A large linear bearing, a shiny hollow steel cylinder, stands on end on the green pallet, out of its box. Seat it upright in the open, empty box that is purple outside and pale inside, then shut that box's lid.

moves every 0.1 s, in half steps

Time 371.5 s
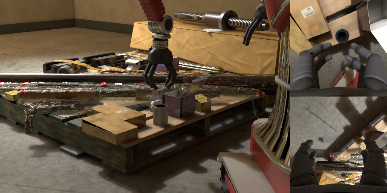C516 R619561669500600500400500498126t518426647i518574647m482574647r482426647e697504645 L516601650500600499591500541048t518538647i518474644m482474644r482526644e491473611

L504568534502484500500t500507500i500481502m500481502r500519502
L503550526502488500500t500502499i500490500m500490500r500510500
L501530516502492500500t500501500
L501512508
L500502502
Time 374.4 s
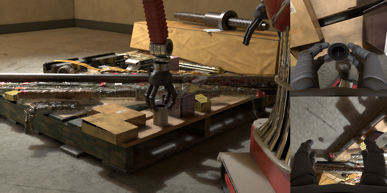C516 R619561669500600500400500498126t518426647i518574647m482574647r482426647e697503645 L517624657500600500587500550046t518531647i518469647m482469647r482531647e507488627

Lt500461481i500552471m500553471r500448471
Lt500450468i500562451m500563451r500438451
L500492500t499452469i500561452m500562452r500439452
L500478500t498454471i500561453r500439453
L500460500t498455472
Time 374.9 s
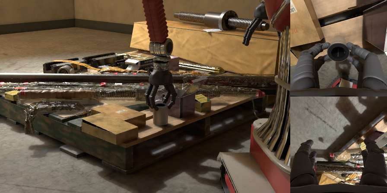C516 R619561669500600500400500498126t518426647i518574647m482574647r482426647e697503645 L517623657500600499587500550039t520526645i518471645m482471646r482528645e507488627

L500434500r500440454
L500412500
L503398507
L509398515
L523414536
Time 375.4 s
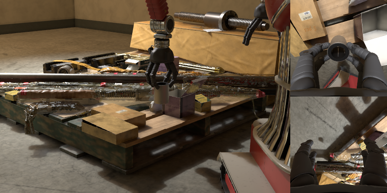C516 R619561669500600500400500498126t518426647i518574647m482574647r482426647e697503645 L518599659500600500587500550039t520526645i518471645m482471646r482528645e502469624

L535438558
L547462577
L550482582
L552494584e537542534
L547494577e534544528
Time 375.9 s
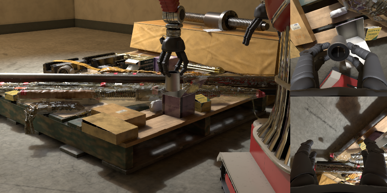C516 R619561669500600500400500498126t518426647i518574647m482574647r482426647e697503645 L531594680500600499587500550039t520526645i518471645m482471646r482528645e510470631

L539496564e538534527
L532498553e535528524
L521508535e525530516
L510512521e514530508
L503506507e502520502
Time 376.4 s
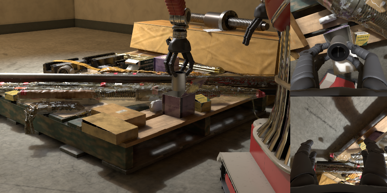C516 R619561669500600500400500498126t518426647i518574647m482574647r482426647e697503645 L537597691500600499586500550039t520526645i518471645m482471646r482528645e518479636

hold
hold
L500490500
hold
Lt497455473i501561453m501562452r501440454
Lt499493498m501531488
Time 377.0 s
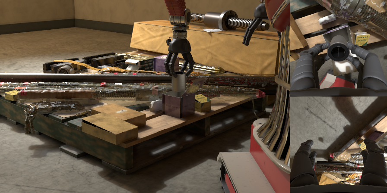C516 R619561669500600500400500498126t518426647i518574647m482574647r482426647e697503645 L537598691500600500587500550039t520527645i518471645m482471646r482528645e518480636

Lt501525503m500477501
Lt501528502m500471500
Lt501534499m500471500
Lt501520499m500473496
Lt501512500m500485499
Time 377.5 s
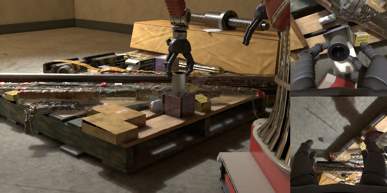C516 R619561669500600500400500498126t518426647i518574647m482574647r482426647e697503645 L537598691500600500587500550076t521564647i518472645m482437645r482528645e518480636

Lt500507501m500491500
Lt500509499m500494501
hold
hold
hold
hold
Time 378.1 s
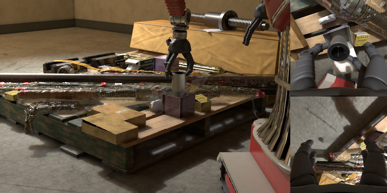C516 R619561669500600500400500498126t518426647i518574647m482574647r482426647e697503645 L537598691500600500587500550086t521574646i518472645m482428646r482528645e518480636

R500502498e499522494 L502500498
R500518498e493566487 L501516496e499514506
R501534496498500500500e489598486 L499530496e498524513
R502534498e487598486 L500528500e496522513
R500514500502500500500e485574487 L501508504e498508511
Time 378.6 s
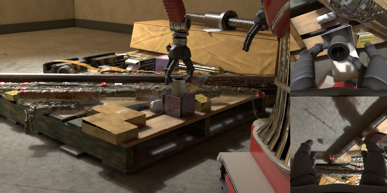C516 R619568669500600498400500498126t518426647i518574647m482574647r482426647e695521642 L537605690500600499587500550087t521574646i518472645m482428646r482528645e518485638

R498496502e486540488 L501488504e501498504
R500492500e492516491 L501484504
R500496500502500500500
hold
hold
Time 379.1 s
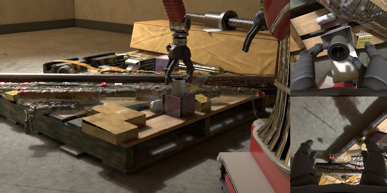C516 R619568670500600500400500498126t518426647i518574647m482574647r482426647e693526640 L537604691500600500587500550087t521574646i518472645m482428646r482528645e517485638

L500506498508502499500
L499524496514504497500
L499536494517504495500
L499540496519504494500
R502496498 L499540496513502495500
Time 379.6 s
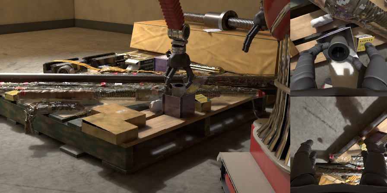C516 R619568669500600500400500498126t518426647i518574647m482574647r482426647e693526640 L537613691503599512588491547087t521574646i518472645m482428646r482528645e516488637

L500538498
L500528500
L500518500e501528496
L500510500e497526494
L500508500
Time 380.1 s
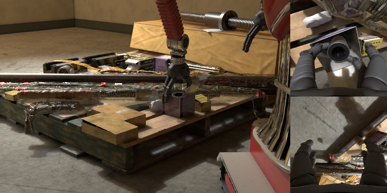C516 R619568669500600500400500498126t518426647i518574647m482574647r482426647e693526640 L537622690504599513588490547087t521574646i518472645m482428646r482528645e517497636

L500502498
hold
hold
hold
Lt500501500i500530488m500492498r500471489
Li500484500r500518500
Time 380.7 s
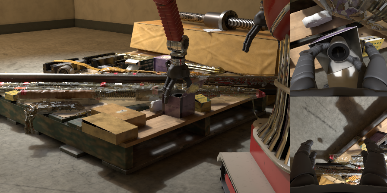C516 R619568669500600500400500498126t518426647i518574647m482574647r482426647e693526640 L537623690504599514588490547088t521575646i518472645m482423645r482530646e517498636

Li500480499r500521499
Li500479498r500522498
L500500500i500488499r500510499
L500498498i500495500r500499500
Li500502502r500492502
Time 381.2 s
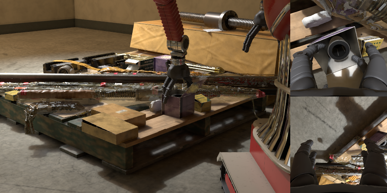C516 R619568669500600500400500498126t518426647i518574647m482574647r482426647e693526640 L537622691505599514588489547100t522575646i518459645m482420644r482545645e518498636

Li500506503
Lr500496501
L500502498i500504501r500497500
Lr500497500
Lr500496501
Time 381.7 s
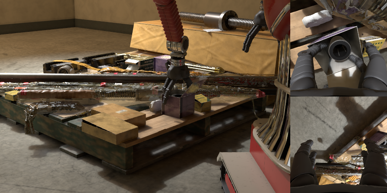C516 R619568669500600500400500498126t518426647i518574647m482574647r482426647e693526640 L537623690504599514588490547095t522575646i518464647m482420644r482539646e518498636

Lr500496501
hold
L500488500t497490501i500503500m500510503r500498500
L500472500t497487501m500513503r500497500
L502452500t498486500i500503499m500515502
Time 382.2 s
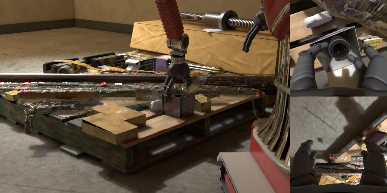C516 R619568669500600500400500498126t518426647i518574647m482574647r482426647e693526640 L537620690504599514588490547082t519564647i518467647m482430647r482534647e517496636

L507432497t499488499m500512500
L512416488t500489500m500511500e478430494
L523404479t500490500m500510500e466430480
L531404472t500490500m500510500e465436476
L540410466t500489500m500511500e469448475
